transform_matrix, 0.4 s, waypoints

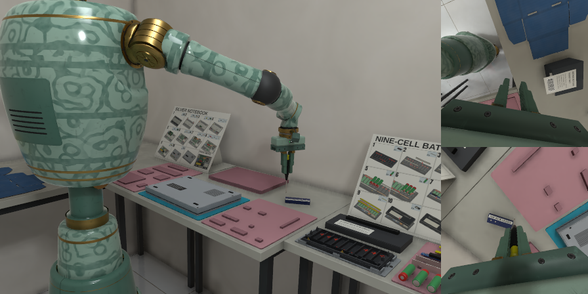R 457 -496 135, 0 -2 -100, -71 70 -1, 12. L 264 386 199, 1 0 -100, 76 65 1, 22. Base. Camera -789 -831 506, 88 42 -22, 43 -90 1
right matrix: -0.704 -0.711 -0.001 0.457 -0.711 0.703 -0.017 -0.496 0.013 -0.011 -1.000 0.135; gripper: 0.012
left matrix: -0.645 0.764 0.007 0.264 0.764 0.645 0.001 0.386 -0.004 0.006 -1.000 0.199; gripper: 0.022
base: 0.000 0.000 0.000

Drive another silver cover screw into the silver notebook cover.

right matrix: -0.816 -0.579 -0.001 0.411 -0.578 0.816 -0.017 -0.376 0.011 -0.013 -1.000 0.135; gripper: 0.000
